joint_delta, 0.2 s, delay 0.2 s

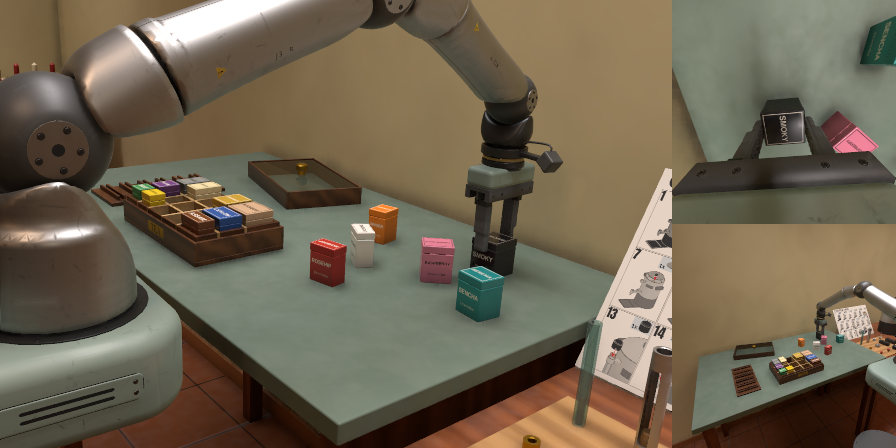R joints 3 62 16 60 -16 60 98, 716 57 57, 0 0 -100, -100 -9 0, 53. Torso joints 531. Base. Camera -112 -650 411, 56 77 -31, 81 -58 4

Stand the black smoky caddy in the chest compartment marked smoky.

R500482500500505518497490 B500500500
